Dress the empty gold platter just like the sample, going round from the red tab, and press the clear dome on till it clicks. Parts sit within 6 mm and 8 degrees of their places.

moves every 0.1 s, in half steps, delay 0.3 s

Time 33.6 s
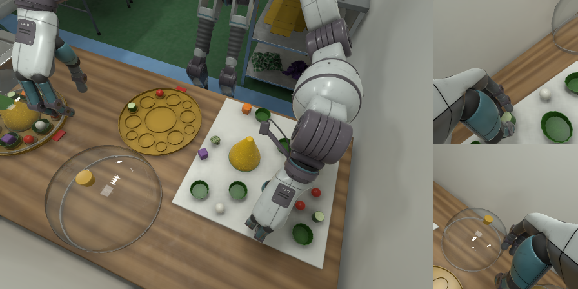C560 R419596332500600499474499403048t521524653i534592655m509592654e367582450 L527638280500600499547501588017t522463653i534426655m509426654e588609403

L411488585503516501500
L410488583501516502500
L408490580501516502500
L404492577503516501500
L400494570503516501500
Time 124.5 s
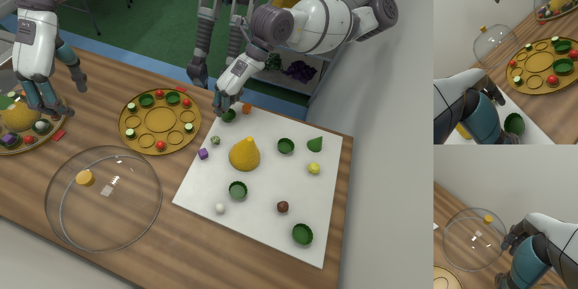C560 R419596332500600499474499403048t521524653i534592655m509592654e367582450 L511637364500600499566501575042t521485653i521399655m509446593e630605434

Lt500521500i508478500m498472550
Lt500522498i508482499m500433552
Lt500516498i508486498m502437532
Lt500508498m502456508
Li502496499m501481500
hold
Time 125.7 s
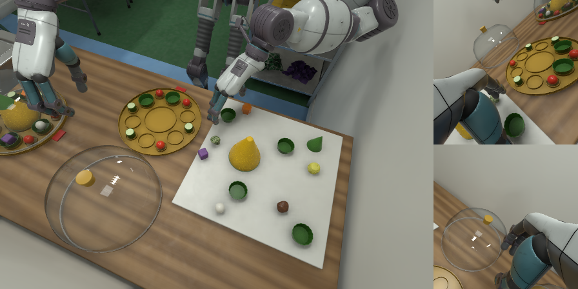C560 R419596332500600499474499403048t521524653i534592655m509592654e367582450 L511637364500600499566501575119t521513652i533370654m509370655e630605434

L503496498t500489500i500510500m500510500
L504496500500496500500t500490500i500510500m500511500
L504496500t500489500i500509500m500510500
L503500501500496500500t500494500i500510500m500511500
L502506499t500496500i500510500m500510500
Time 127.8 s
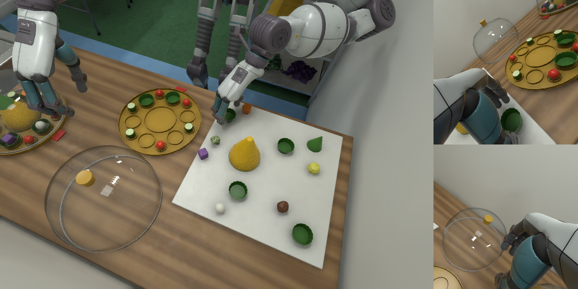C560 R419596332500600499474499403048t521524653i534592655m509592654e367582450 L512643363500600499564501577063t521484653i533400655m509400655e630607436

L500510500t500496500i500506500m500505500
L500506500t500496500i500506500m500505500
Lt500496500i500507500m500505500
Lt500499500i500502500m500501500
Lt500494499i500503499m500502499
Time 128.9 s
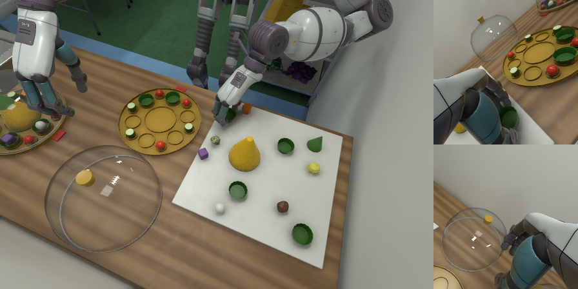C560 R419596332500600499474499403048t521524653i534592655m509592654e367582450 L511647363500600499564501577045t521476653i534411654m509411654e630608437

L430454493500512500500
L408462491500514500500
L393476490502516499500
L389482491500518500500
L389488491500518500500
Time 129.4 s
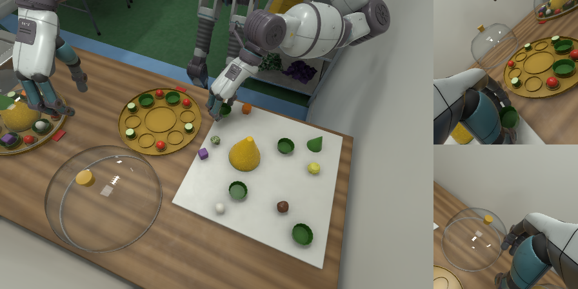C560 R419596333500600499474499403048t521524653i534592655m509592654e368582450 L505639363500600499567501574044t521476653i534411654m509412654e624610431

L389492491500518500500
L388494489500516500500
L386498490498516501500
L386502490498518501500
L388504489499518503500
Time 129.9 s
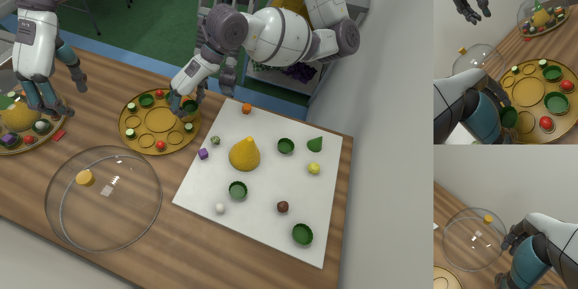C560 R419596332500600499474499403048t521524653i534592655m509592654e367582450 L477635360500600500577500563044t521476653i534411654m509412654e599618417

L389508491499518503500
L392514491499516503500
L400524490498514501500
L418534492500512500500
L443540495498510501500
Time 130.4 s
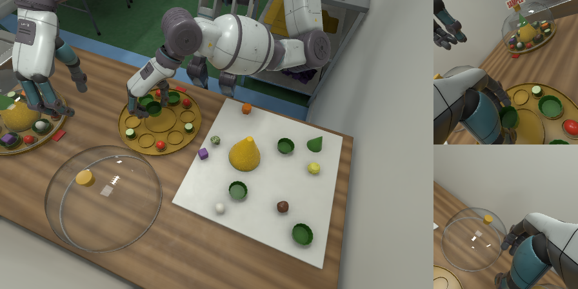C560 R419596332500600499474499403048t521524653i534592655m509592654e367582450 L449635358500600500586500551044t521476653i534411654m509412654e573620407

L473540498
L492528498
L500514500
hold
hold
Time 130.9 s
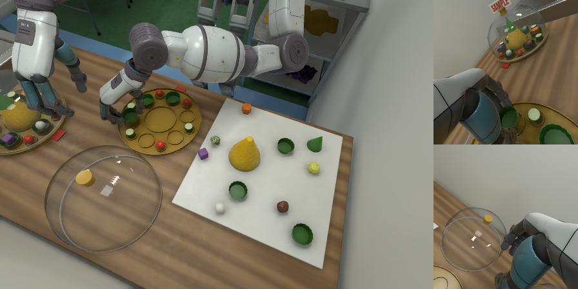C560 R419596332500600499474499403048t521524653i534592655m509592654e367582450 L431643356501600499591500542044t521476653i534411654m509412654e557621405

hold
L503508501
L503514501
L503516501
L500512500
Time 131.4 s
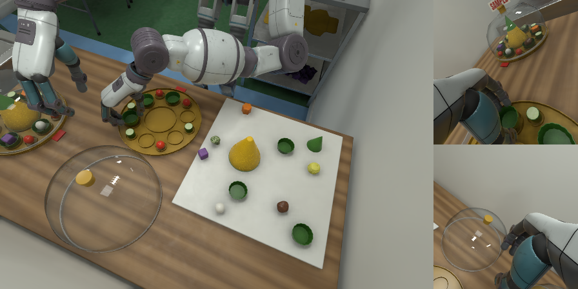C560 R419596332500600499474499403048t521524653i534592655m509592654e367582450 L430645356500600499591501543044t521476653i534411654m509412654e557622406

L500508500
hold
hold
Lt501491499i499505499m500503499
Lt500497500i500502500m500501500
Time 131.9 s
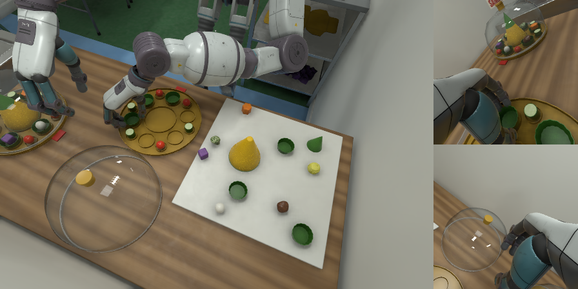C560 R419596332500600499474499403048t521524653i534592655m509592654e367582450 L431648357500600499591501543044t521476653i534411654m509412654e558623407

Lt500501500i500499500m500499500
L499500498500498500500
Li500499500m500499500
L500500500t500501500i500499500m500499500
Lt500503500i500497500m500497500
L500498500500498500500t500507500i500492500m500491500
L500486500t500509500i500490500m500489500e502492492
L503472498t500505500m500493500
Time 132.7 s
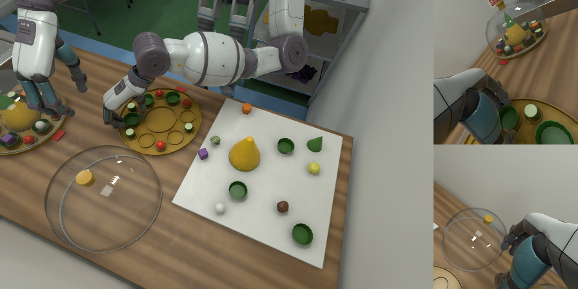C560 R419596332500600499474499403048t521524653i534592655m509592654e367582450 L431648357500600499590501543049t521478653i534409655m509409654e558623407

L526458482500496500500m500497500
L553452463502492499500
L578458448500488500500
L591468438501488502500
L600482434500486500500
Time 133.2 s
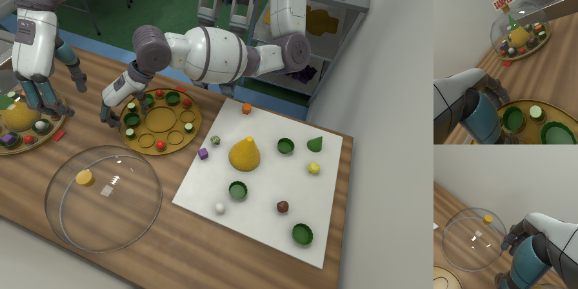C560 R419596332500600499474499403048t521524653i534592655m509592654e367582450 L434642354500600499589501546067t521486653i534399655m509399654e559621405

L601484431502486499500
L599488432502484499500
L598490431500484500500
L601494431499484498500
L601494431499484498500
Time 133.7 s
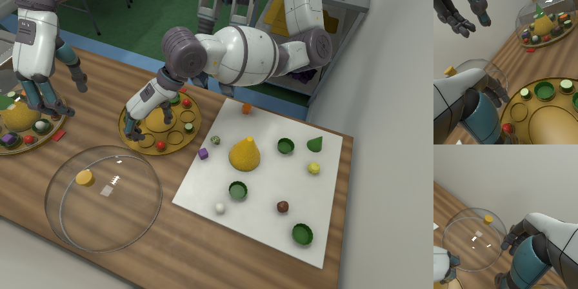C560 R419596332500600499474499403048t521524653i534592655m509592654e367582450 L457635339500600499583501555067t521486653i534399655m509399654e574616404

L601494431500484500500e556474503
L599496432500486500500
L601496431500486500500
L598496431500484500500
L601498431500484500500
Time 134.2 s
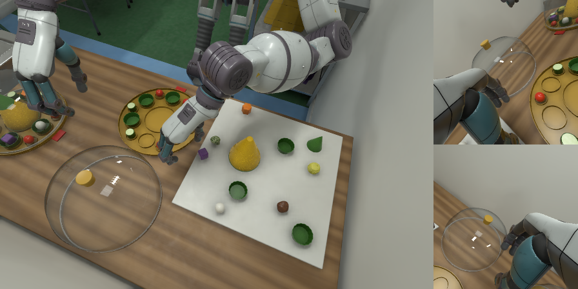C560 R419596332500600499474499403048t521524653i534592655m509592654e367582450 L482634321500600499575501566067t521486653i534399655m509399654e588611405

L601500431499484498500
L601500431499484498500
L599500432499484498500
L601502431499486498500
L601504431500486500500
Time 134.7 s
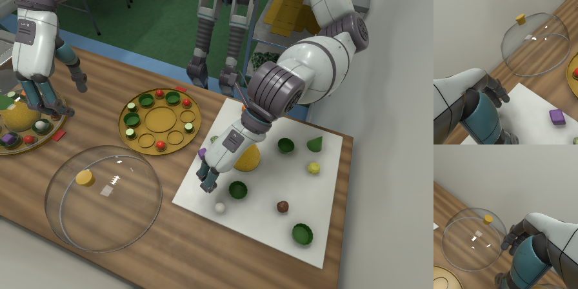C560 R419596332500600499474499403048t521524653i534592655m509592654e367582450 L507633304500600500565500576067t521486653i534399655m509399654e598606406

L599506432498484501500
L599506432497484499500
L599510432499484498500
L597514432499484498500e502476485
L592522437499486498500
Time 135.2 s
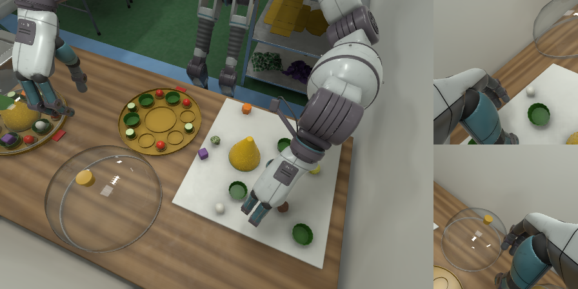C560 R419596332500600499474499403048t521524653i534592655m509592654e367582450 L532634287499600500555500584067t521486653i534399655m509399654e603601405

L582528443497488499500
L558534460497490499500
L533536477
L513526490
hold
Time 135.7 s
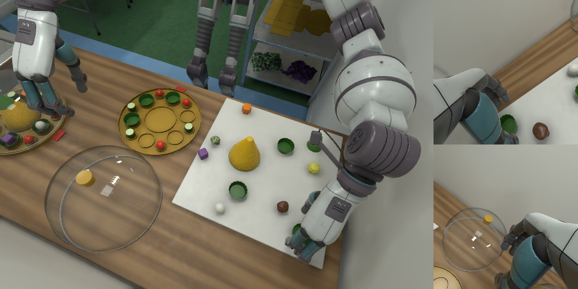C560 R419596332500600499474499403048t521524653i534592655m509592654e367582450 L555639271499600500545500589067t521486653i534399655m509399654e602596401

hold
hold
hold
L498510501t500495500i500504500m500503500
L498518501t500494500i500505500m500505500
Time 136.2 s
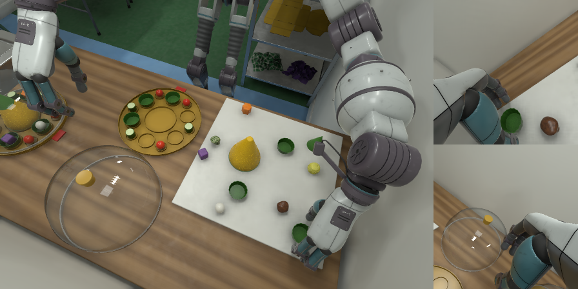C560 R419596332500600499474499403048t521524653i534592655m509592654e367582450 L558643269500600499543501590067t521486653i534399655m509399654e601596401

L499522503t500494500i500505500m500505500
L500516500t500496500i500505500m500505500
L500510500t500496500i500505500m500505500
L500506500i500505500m500505500
Lt500496500i500505500m500505500
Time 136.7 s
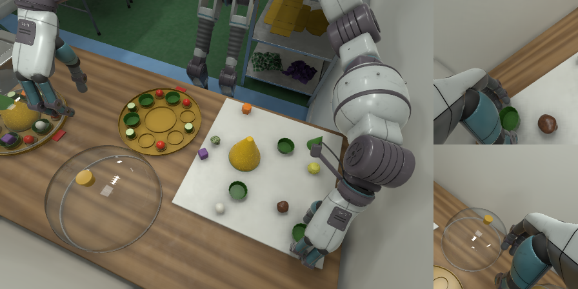C560 R419596332500600499474499403048t521524653i534592655m509592654e367582450 L557646269500600499543501590056t521480653i534404655m509404654e601598401

Lt500496500i500505500m500505500
Lt500499500i499501500m500501500
Lt501494499i499502499m500501499
Lt501489498i499504499m500503499
L500494500t501488498i500505499m500504499
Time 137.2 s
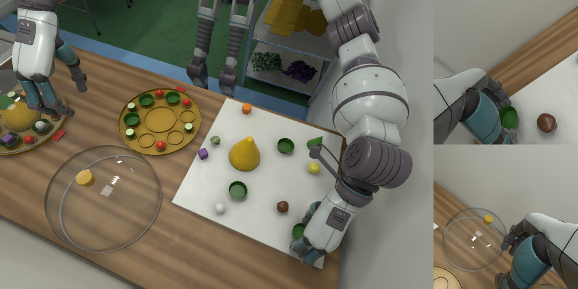C560 R419596332500600499474499403048t521524653i534592655m509592654e367582450 L557647269500600499543501590047t521477653i534410655m509410655e600598401

L500482500t501489498i500507499m500506498
L490464506500502500500
L473448517500504500500i499507499m500506499
L447444532500508500500
L425452546500514500500
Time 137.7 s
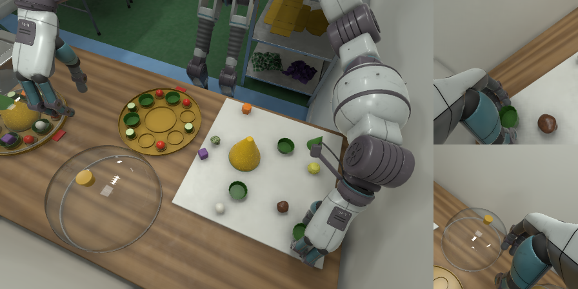C560 R419596332500600499474499403048t521524653i534592655m509592654e367582450 L557645269500600499543501590044t522475653i534410654m509410654e601598401

L410464555503516501500
L404472558503518501500
L402478558503518501500
L402482558501518502500e491508501
L400484559501518502500
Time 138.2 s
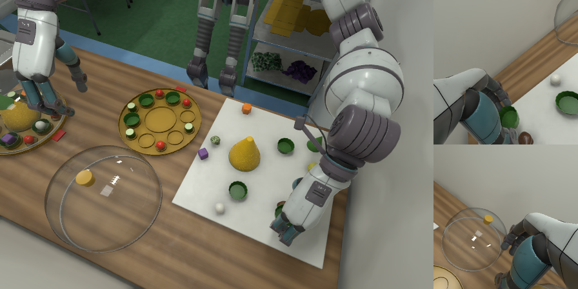C560 R419596333500600499474499403048t521524653i534592655m509592654e367582450 L541633279500600499552501586044t522475653i534411654m509411654e603598403

L403484559501518502500
L401488560503518501500
L403488559502518499500
L401488560500518500500
L403488559501518502500
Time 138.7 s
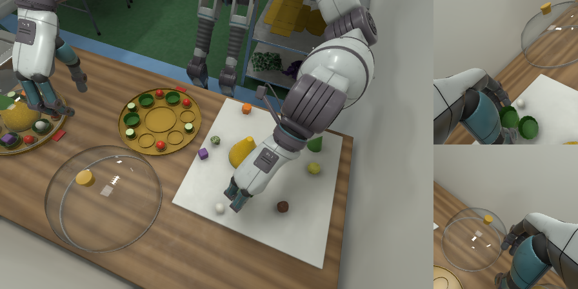C560 R419596333500600499474499403048t521524653i534592655m509592654e367582450 L517629294500600499564501577044t522475653i534411654m509411654e600600403

L401490560503518501500
L401492560503518501500
L403494559500518500500
L403498559501518502500t500489498
L402500558501516502500
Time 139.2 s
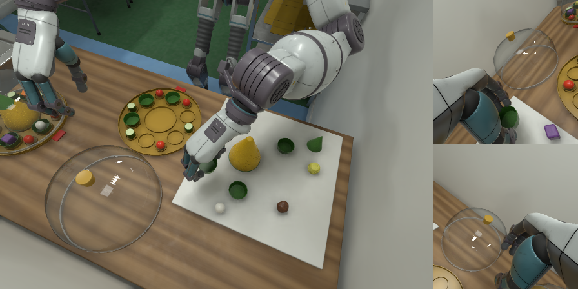C560 R419596332500600499474499403048t521524653i534592655m509592654e367582450 L493626309500600499575500566044t522475653i534411654m509411654e593604401

L403504559500516500500e451510488
L403510559500518500500
L403516559501518502500
L406528557501518502500
L411540554501516502500
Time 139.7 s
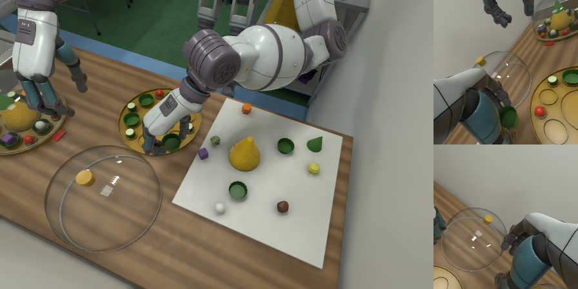C560 R419596332500600499474499403048t521524653i534592655m509592654e367582450 L469626324501600499584500554044t521475653i534411654m509411654e581608399

L427556545500512500500
L450568530500508500500
L474566516
L491552505501502502500
L498530501
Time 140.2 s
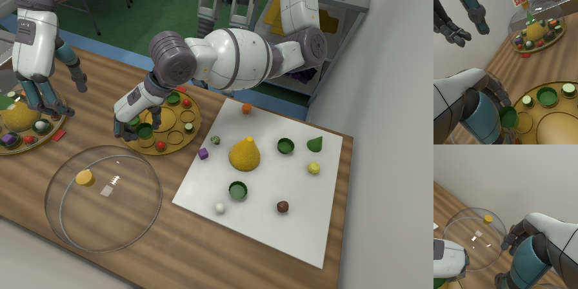C560 R419596332500600499474499403048t521524653i534592655m509592654e367582450 L447636337500600499590500543044t521475653i534411654m509411654e568613399

L503516501
hold
hold
hold
L499506498
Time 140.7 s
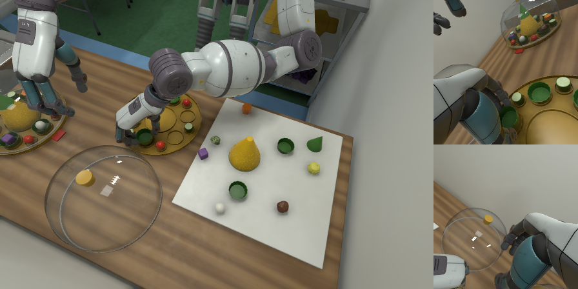C560 R419596332500600499474499403048t521524653i534592655m509592654e367582450 L445645339500600500591500541044t521475653i534411654m509411654e566617402

L499512498
L500516500
L500514500
hold
L500502500
hold
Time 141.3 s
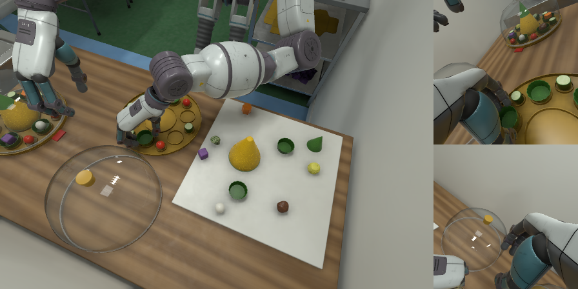C560 R419596332500600499474499403048t521524653i534592655m509592654e367582450 L445647338500600500591500541044t521475653i534411654m509411654e566618403

hold
Lt500494499i500503499m500503499
Lt500501500i500501500m500501500
Li500499500m500499500
L500500500500498500500
Lt501500500i500499500m500498500
Lt500501500i500499500
Lt500505500i500494500m500494500
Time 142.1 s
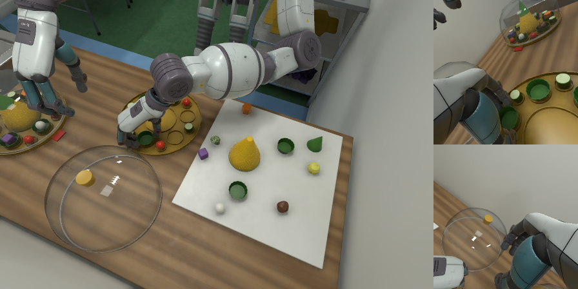C560 R419596332500600499474499403048t521524653i534592655m509592654e367582450 L445648338500600500591501541047t521477653i534410654m509411654e566618403

L500498500t500509500i499489500m500491500
L500486500m500491500
L502470499499498498500t500503500
L511440495499496498500i500499500
L526420489500492500500
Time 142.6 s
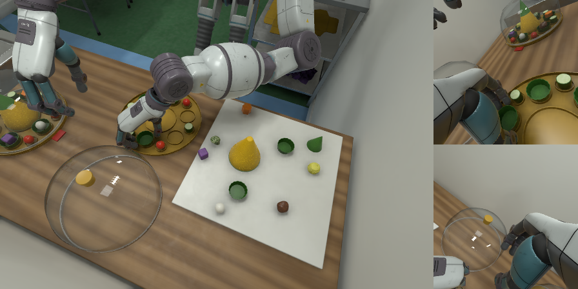C560 R419596332500600499474499403048t521524653i534592655m509592654e367582450 L445648338500600500591501542058t521482653i534403655m509404655e566618403

L557418482500482500500
L584434477500472500500
L605456473500466500500
L613472471500466500500e583486517
L617490469502464499500
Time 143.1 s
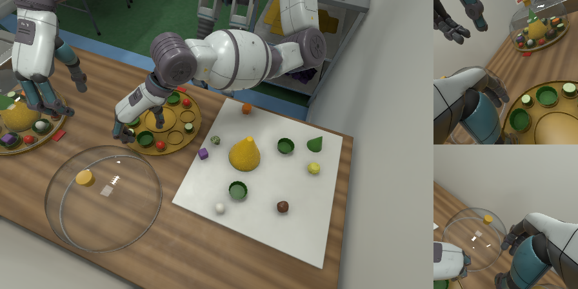C560 R419596332500600499474499403048t521524653i534592655m509592654e367582450 L450633337500600499588501548067t521485653i533398655m509398654e569614400

L617498461502462499500
L612508453502462499500
L605512441500462500500
L597516432499462498500
L593518422499462498500
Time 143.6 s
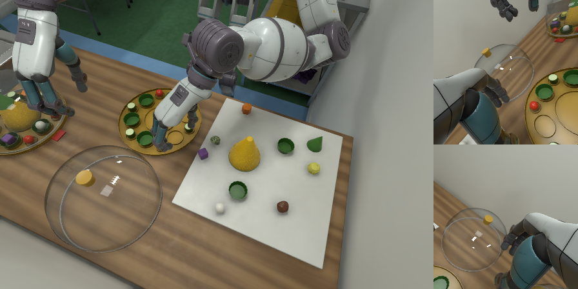C560 R419596332500600499474499403048t521524653i534592655m509592654e367582450 L478627329500600499569501572067t521485653i533399655m509398654e589611405

L585522417499464498500
L583528417499464498500
L577538423499466498500
L570546434499470498500
L547550457499480498500e503506505
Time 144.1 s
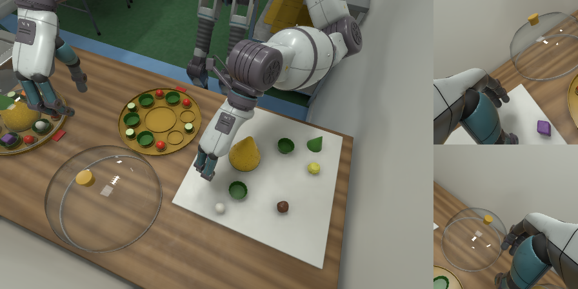C560 R419596332500600499474499403048t521524653i534592655m509592654e367582450 L502631311499600500543501590066t521485653i533399655m509398654e597610408

L527546479497490499500e505506509
L510530494
L502512499
hold
hold
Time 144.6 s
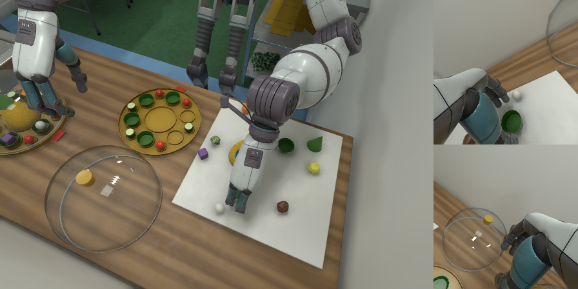C560 R419596332500600499474499403048t521524653i534592655m509592654e367582450 L517641297500600500522500597066t521485653i533399655m509398654e597611409

hold
hold
L500510500t500497500i500502500m500502500
L497520499t500494500i500505500m500505500
L497524499i500505500m500505500
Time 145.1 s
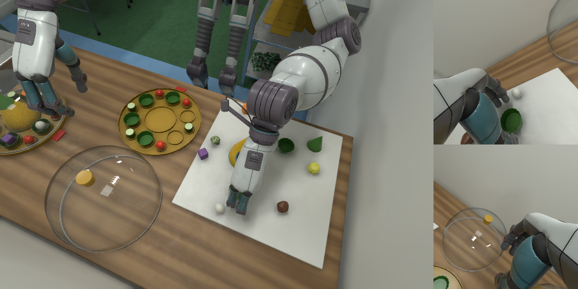C560 R419596332500600499474499403048t521524653i534592655m509592654e367582450 L517643297500600499522501597066t521485653i533399655m509398654e597611410

L499518498t500496500i500505500m500505500
L502510499t500497500i500505500m500505500
Lt500497500i500505500m500505500
Lt500497500i500505500m500505500
Lt500497500i500505500m500505500
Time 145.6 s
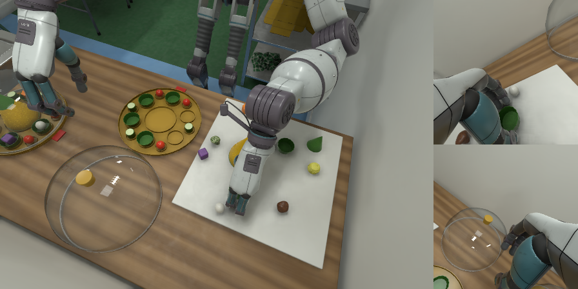C560 R419596332500600499474499403048t521524653i534592655m509592654e367582450 L517647297500600499522501597054t521479653i533405655m509405655e597612410

Lt500501500i501500500m500505500
L500502500t501500500i500501500m500501500
Lt501494499i500502499m500501499
Lt501489499i499505499m500503499
L500498500t500487498i499506499m500505498
L498488501t500489499
